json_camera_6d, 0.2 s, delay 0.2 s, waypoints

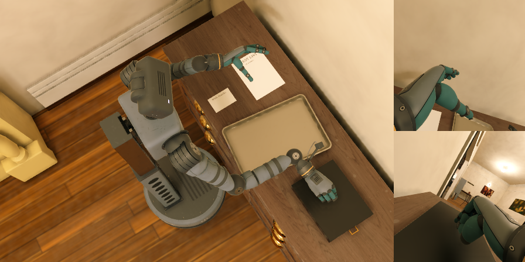R 533 253 1874, 57 63 52, 35 39 -85, 0, tips 21 44 80, 18 48 124, 6 43 74, -10 40 66, -22 38 60. L 232 -249 1831, 86 49 12, -50 87 3, 96, tips 15 12 123, 21 -106 124, 4 -106 125, -13 -107 122, -28 -104 102. Camera 1963, -12 -32 -94
{"right": {"position": [0.533, 0.253, 1.874], "rotation": [0.744, -0.668, -0.002, 0.348, 0.390, -0.853], "gripper": 0.000, "thumb": [0.021, 0.044, 0.080], "index": [0.018, 0.048, 0.124], "middle": [0.006, 0.043, 0.074], "ring": [-0.010, 0.040, 0.066], "little": [-0.022, 0.038, 0.060]}, "left": {"position": [0.232, -0.249, 1.831], "rotation": [0.091, 0.091, -0.992, -0.495, 0.868, 0.034], "gripper": 0.096, "thumb": [0.015, 0.012, 0.123], "index": [0.021, -0.106, 0.124], "middle": [0.004, -0.106, 0.125], "ring": [-0.013, -0.107, 0.122], "little": [-0.028, -0.104, 0.102]}}

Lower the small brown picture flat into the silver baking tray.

{"right": {"position": [0.535, 0.261, 1.901], "rotation": [0.738, -0.675, -0.007, 0.357, 0.398, -0.845], "gripper": 0.000, "thumb": [0.022, 0.045, 0.081], "index": [0.018, 0.047, 0.124], "middle": [0.006, 0.043, 0.074], "ring": [-0.010, 0.040, 0.066], "little": [-0.022, 0.038, 0.060]}, "left": {"position": [0.230, -0.250, 1.831], "rotation": [0.089, 0.091, -0.992, -0.495, 0.868, 0.035], "gripper": 0.096, "thumb": [0.015, 0.012, 0.123], "index": [0.021, -0.106, 0.124], "middle": [0.004, -0.106, 0.125], "ring": [-0.013, -0.107, 0.122], "little": [-0.028, -0.104, 0.102]}}
